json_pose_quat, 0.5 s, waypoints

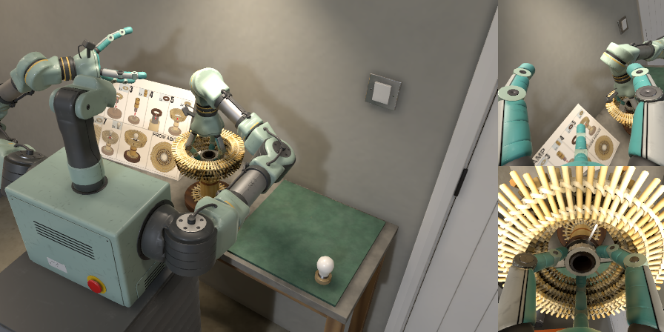R 493 15 184, 0 0 -100, 71 -70 0, 48, tips 0 -31 145, 29 17 146, -28 16 146. L 430 203 463, 79 -61 -7, -61 -79 0, 142, tips 0 82 147, 71 -41 147, -71 -41 147. Base. Camera -493 -588 1034, 72 34 -61, 45 -89 3
{"right": {"position": [0.493, 0.015, 0.184], "rotation": [0.001, 0.922, 0.388, -0.001], "gripper": 0.048, "thumb": [0.000, -0.031, 0.145], "index": [0.029, 0.017, 0.146], "middle": [-0.028, 0.016, 0.146]}, "left": {"position": [0.430, 0.203, 0.463], "rotation": [0.222, 0.693, -0.236, 0.645], "gripper": 0.142, "thumb": [0.000, 0.082, 0.147], "index": [0.071, -0.041, 0.147], "middle": [-0.071, -0.041, 0.147]}, "base": [0.000, 0.000, 0.000]}

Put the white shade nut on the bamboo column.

{"right": {"position": [0.495, 0.014, 0.182], "rotation": [0.001, 1.000, -0.014, -0.002], "gripper": 0.034, "thumb": [0.000, -0.019, 0.142], "index": [0.009, 0.008, 0.138], "middle": [-0.009, 0.008, 0.139]}, "left": {"rotation": [0.222, 0.693, -0.236, 0.644]}}
